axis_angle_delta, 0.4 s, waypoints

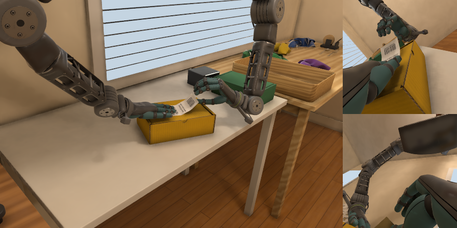R 51 -94 873, 67 71 -22, 0 30 95, 24, tips 14 27 124, 21 66 126, 4 66 125, -13 67 122. L 128 53 768, -6 -34 -94, 15 93 -34, 29, tips 55 -104 74, 26 -143 98, 4 -153 102, -17 -145 98. Base. Camera -450 680 1271, 56 -69 -46, -77 -64 4

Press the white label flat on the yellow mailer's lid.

right position: -0.1 -0.1 0.0; thumb: 0.0 -0.1 0.0; index: 0.0 0.1 0.0; middle: 0.0 0.0 0.0; ring: 0.0 0.0 0.0
left position: -0.4 0.3 0.0; rotation: 0.98 -0.03 -0.19 3.6; gripper: 1.3; thumb: 0.0 0.0 0.0; index: 0.0 0.0 -0.2; middle: 0.2 1.0 1.0; ring: 0.2 0.5 0.5
